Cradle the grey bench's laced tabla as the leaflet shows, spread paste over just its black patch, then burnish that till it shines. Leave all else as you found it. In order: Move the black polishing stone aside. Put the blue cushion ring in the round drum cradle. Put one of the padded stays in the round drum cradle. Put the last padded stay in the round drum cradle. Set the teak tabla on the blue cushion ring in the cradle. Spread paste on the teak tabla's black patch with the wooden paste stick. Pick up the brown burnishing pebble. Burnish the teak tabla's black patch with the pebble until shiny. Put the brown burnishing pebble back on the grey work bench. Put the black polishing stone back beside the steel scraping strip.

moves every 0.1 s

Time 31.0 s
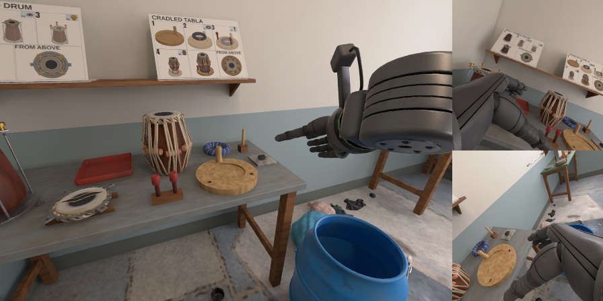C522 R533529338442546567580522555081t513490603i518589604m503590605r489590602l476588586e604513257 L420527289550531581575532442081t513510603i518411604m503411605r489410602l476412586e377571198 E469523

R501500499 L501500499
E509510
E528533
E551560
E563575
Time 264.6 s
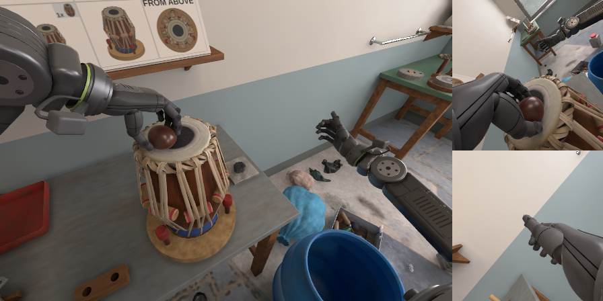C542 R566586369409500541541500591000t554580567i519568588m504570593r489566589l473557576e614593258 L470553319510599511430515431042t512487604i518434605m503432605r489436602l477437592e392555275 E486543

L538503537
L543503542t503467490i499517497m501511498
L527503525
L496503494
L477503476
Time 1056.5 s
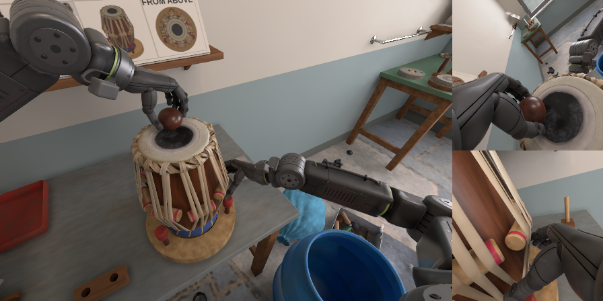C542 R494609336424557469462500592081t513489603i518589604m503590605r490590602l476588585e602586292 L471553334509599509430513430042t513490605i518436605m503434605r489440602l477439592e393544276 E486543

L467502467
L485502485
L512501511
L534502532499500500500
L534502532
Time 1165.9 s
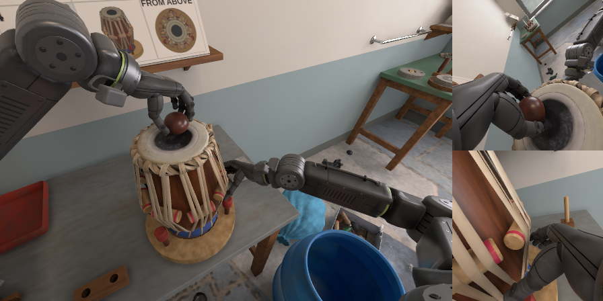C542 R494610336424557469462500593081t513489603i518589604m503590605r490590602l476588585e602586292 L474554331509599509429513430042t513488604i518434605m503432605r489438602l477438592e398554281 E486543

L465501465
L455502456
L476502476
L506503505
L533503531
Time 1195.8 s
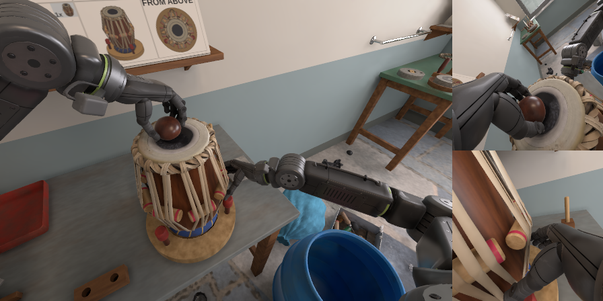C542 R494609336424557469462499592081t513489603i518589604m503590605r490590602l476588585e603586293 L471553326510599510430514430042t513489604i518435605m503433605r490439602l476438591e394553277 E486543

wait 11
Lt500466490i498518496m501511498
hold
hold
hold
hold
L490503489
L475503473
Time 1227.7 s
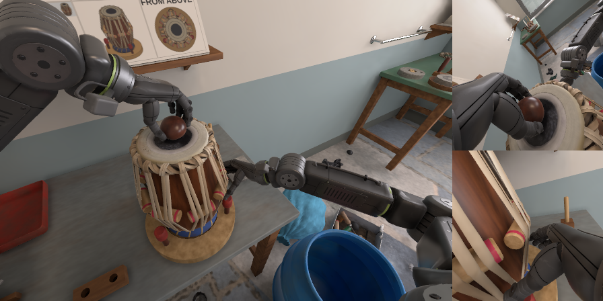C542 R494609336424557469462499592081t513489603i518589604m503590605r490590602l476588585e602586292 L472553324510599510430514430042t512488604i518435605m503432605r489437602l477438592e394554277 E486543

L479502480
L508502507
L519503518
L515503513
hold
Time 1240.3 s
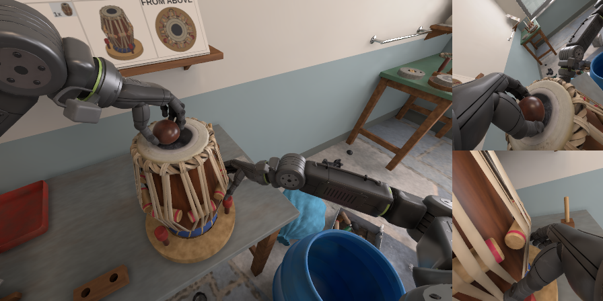C542 R494609336424557469462499592081t513489603i518589604m503590605r490590602l476588585e602586292 L470553321510599510430514430042t513488604i517435605m504433605r489438602l477439591e391553274 E486543

L490503490
L516502515
L536502535
L531503529t500466490i500518496r501503500
L509503507500500501500
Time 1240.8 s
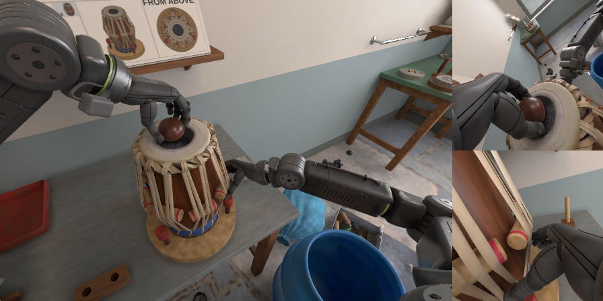C542 R494609336424557469462500593081t513489603i518589604m503590605r490590602l476588585e603586293 L475553326510599509430513430042t513489604i517436605m504433605r489439602l477439591e396552279 E486543

L482503480
L463502462
L469502469
L491503491
L519503518t503467491r501506499
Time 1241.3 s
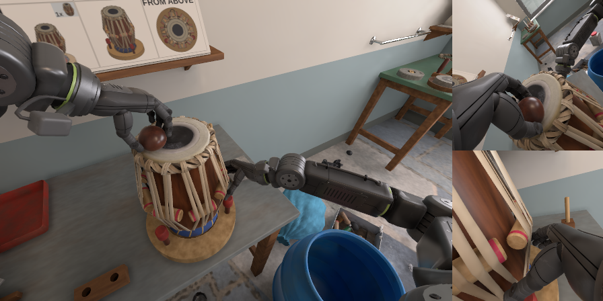C542 R494609336424557469462499592081t513489603i518589604m503590605r490590602l476588585e603586293 L467553318510599511430514430042t511488604i518436605m504433605r489437602l477439591e389554272 E486543

L538502537
L531503529
L506503504
L478503476t503466490m500511498
L460503459
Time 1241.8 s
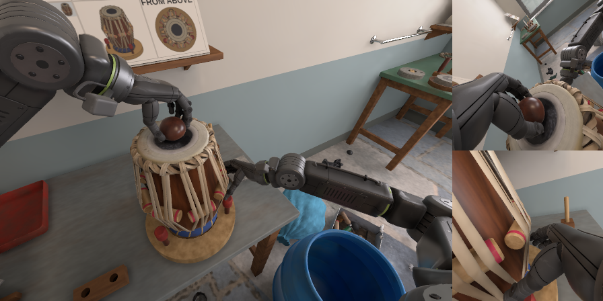C542 R494609336424557469462499592081t513489603i518589604m503590605r490590602l476588585e602586292 L473553324509599510430513430042t512489604i518436605m504433605r489438602l477439591e394553277 E486543

L469503469
L496502496
L525502524
L543503541
L530503528
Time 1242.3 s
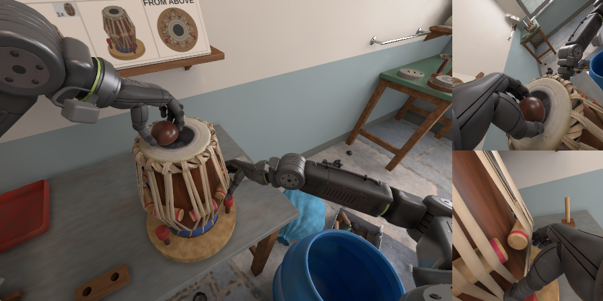C542 R494609336424557469462499593081t513489603i518589604m503590605r490590602l476588585e603586293 L473553324510599509430513430042t513489604i518436605m504433605r489438602l477439591e395553278 E486543

L500503498
L471502470
L456502456
L471503471
L503503502
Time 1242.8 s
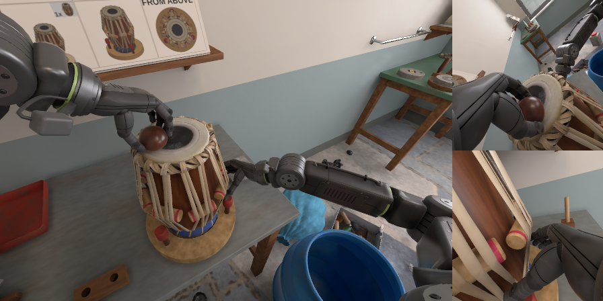C542 R494609336424557469462499592081t513489603i518589604m503590605r490590602l476588585e603586293 L466553317510599511430514430042t513488604i518435605m504433605r489438602l477439591e388555271 E486543

L530502528
L541502539
Ri500499501 L524503522
L493502491
L470502469
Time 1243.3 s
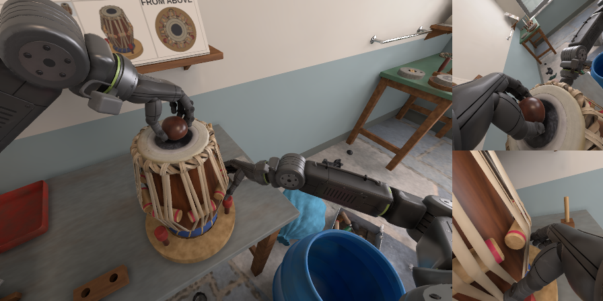C542 R494609336424557469462500593081t513489603i518589604m503590605r490590602l476588585e602586292 L474553325509599509430513430042t513489604i518436605m504434605r489439602l477439591e396553279 E486543

L463502463
L482503482
L512503511
L529503527
L530503529
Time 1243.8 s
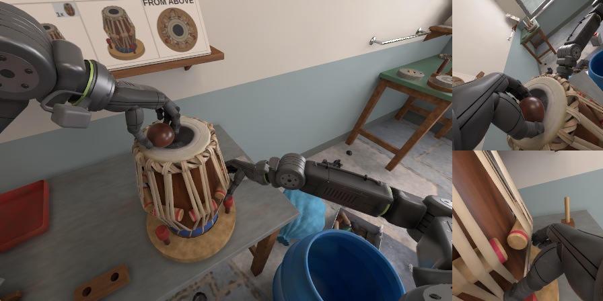C542 R494609336424557469462499593081t513489603i517589604m503590605r490590602l476588585e603586293 L471553322510599510430514430042t513489604i518436605m504434605r489439602l477439591e393554277 E486543

L510503508
Ri501500500 L483502482
L471503471
L475502475
Ri500501500 L496502496
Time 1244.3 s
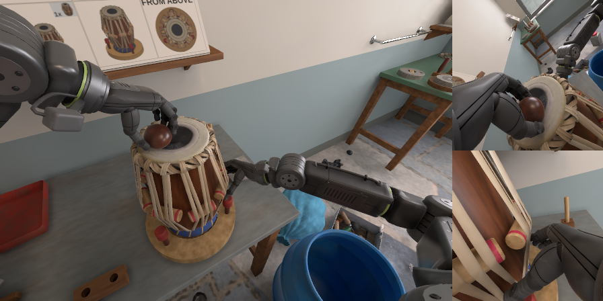C542 R494609336424557469462499593081t513489603i518589604m503590605r490590602l476588585e603586293 L468553319510599510430514430041t513489604i518436605m504433605r489438602l477439591e390554273 E486543

L521502520
L528503526
L518503516
L495503493
L472503472
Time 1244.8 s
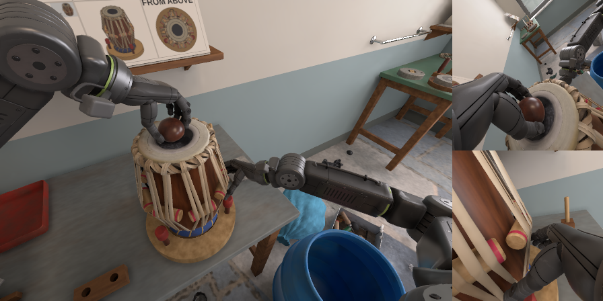C542 R494609336424557469462499593081t513489603i518590604m503590605r490590602l476588585e603586293 L473553324509599510430513430041t513489604i518436605m504433605r489438602l477439591e395553278 E486543

L472503472
L488502487
L513502512
L533503532
L528503526
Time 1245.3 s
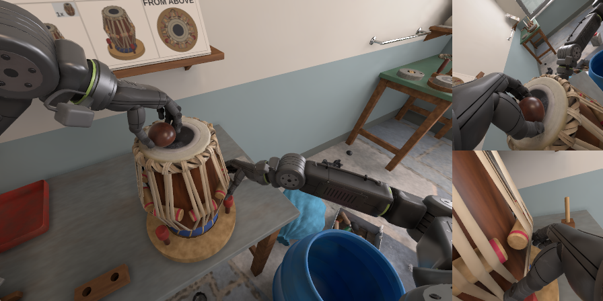C542 R494609336424557469462499593081t513489603i518590604m503590605r490590602l476588585e603586293 L472553323510599510430514430041t514489604i518436605m504433605r489438602l477439591e394554277 E486543

L504503502
L477503476
L461502461
L473502473
L503502502
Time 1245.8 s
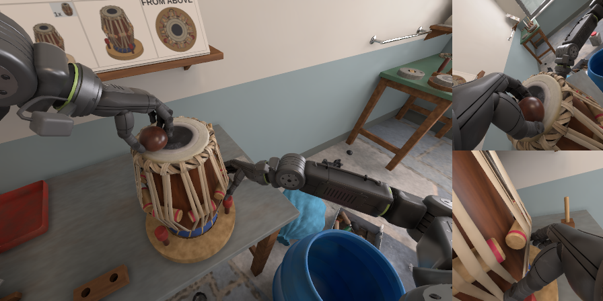C542 R494609336424557469462499592081t513489603i518590604m503590605r490590602l476588585e603586293 L466553317510599511430514430041t513489604i518436605m503433605r489438602l477439591e388554271 E486543

L527502526
L536503534
Ri501498501 L518503515
L488503487
L472503472
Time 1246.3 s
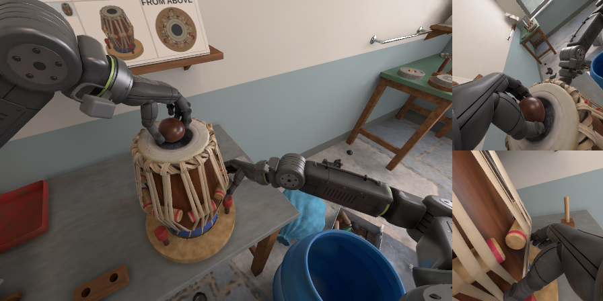C542 R494609336424557469462499593081t513489603i518589604m503590605r490590602l476588585e602586292 L473553323509599509430513430041t514489604i518436605m503433605r489439602l477439591e394553278 E486543

L474502473
L494502494
L519502519
L526503524
L515503512
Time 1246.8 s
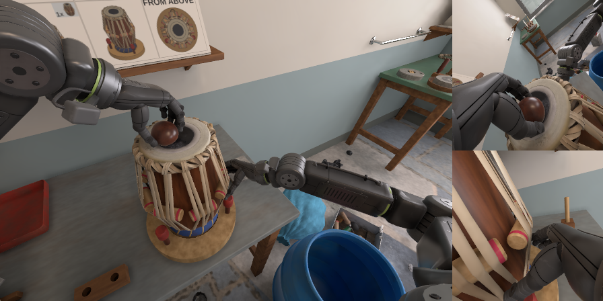C542 R494609336424557469462500593081t513489603i518589604m503590605r490590602l476588585e603586293 L472553323509599509430513430041t514489604i518436605m503433605r489438602l477439591e394554278 E486543

L501503498
L495503494t500466491m501511497
hold
hold
Ri499500500
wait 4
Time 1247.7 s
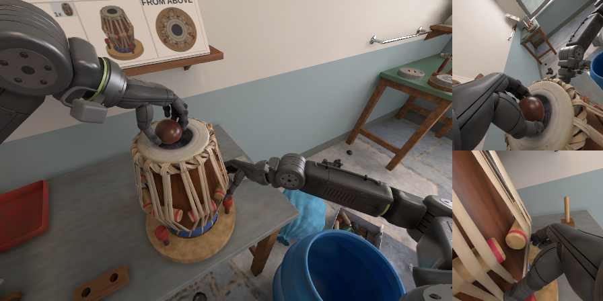C542 R494609336424557469462499593081t513489603i518589604m503590605r490590602l476588585e603586292 L473553323509599510430514430041t513488604i519436605m504432605r489438602l477439591e394554277 E486543

Ri501500500
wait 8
Ri500501500 L496503495
L482503482
L471503471
L483503483
L507502506
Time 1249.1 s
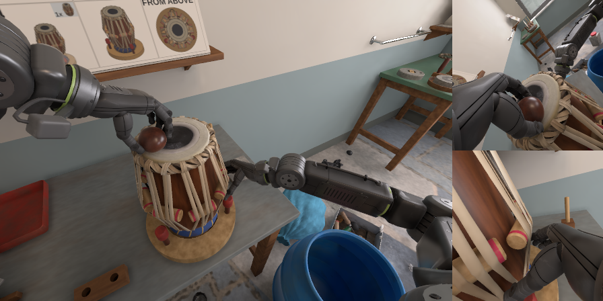C542 R494609336424557469462499592081t513489603i517590604m503590605r490590602l476588585e603586293 L467553317510599510430514430041t512488604i519436605m504432605r489437602l477439591e389555272 E486543

L529502527499501500500
Ri501499501 L534503532
L512503510
L484503483
L470503470t503466490i498517496
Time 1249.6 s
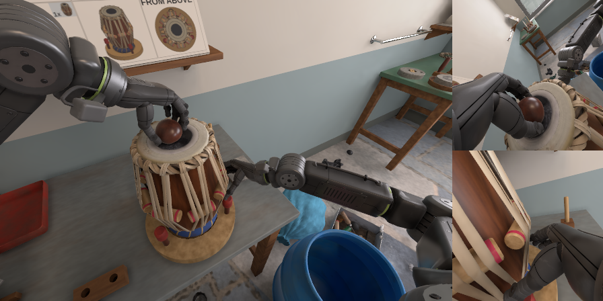C542 R494609336424557469462499593081t513489603i518588605m503590605r490590602l476588585e602586292 L471553321510599510430514430041t512488605i519436605m504433605r489437602l477439591e394554277 E486543

Ri500501500 L473502473
L497502497
L520502519
L525503523
L515503512
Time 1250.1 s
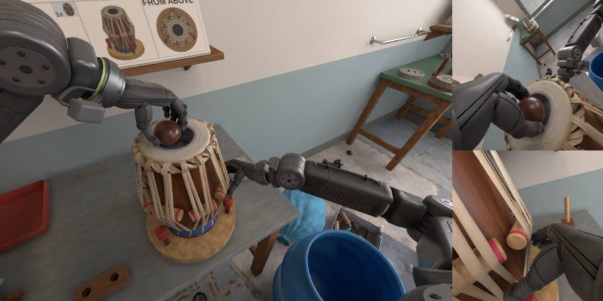C542 R494609336424557469462500593081t513489603i518589604m503590605r490590602l476588585e603586293 L473553323510599509429513430042t513489605i518436605m504433605r489438602l477439591e394554277 E486543

L491503489
L474502474
L479503479
L496503495
L519502518
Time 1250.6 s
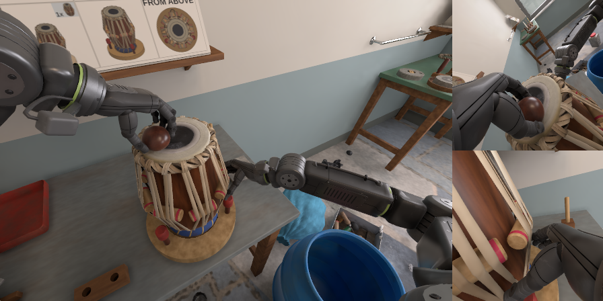C542 R494609336424557469462499593081t513489603i518590604m503590605r490590602l476588585e603586293 L468553318510599510430514430041t514488604i518436605m504433605r489438602l477439591e390555273 E486543

L530503529
L517503516
L494503492
L473503472
L468503468
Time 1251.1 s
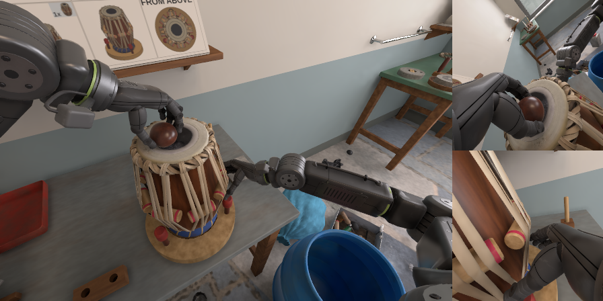C542 R494609336424557469462499592081t513489603i518589604m503590605r490590602l476588585e602586292 L469553319510599510430514430041t514488604i517435605m504433605r489438602l477439591e392554275 E486543

L488502488
L513502513t500468491m500512498r501506498
L527503526
L524503522
L502503500
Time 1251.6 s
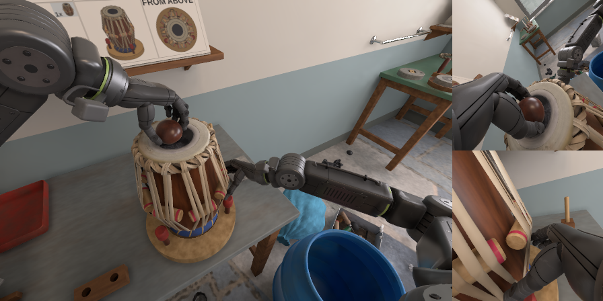C542 R494609336424557469462499593081t513489603i518589604m503590605r490590602l476588585e603586293 L473553323510599509430513430041t514489605i517436605m503434605r489439602l477439591e395554278 E486543

L481503480t500466490r501504499
L477503476
L486502485
L507502507
L523503522
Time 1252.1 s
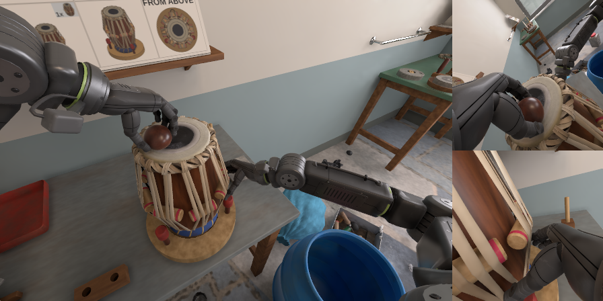C542 R494609336424557469462499593081t513489603i518589604m503590605r490590602l476588585e603586293 L470553320510599510430514430041t513489604i517436605m503433605r489438602l477439591e391555274 E486543

L519503518
L503503502
L482502481
L471503471
L484503483
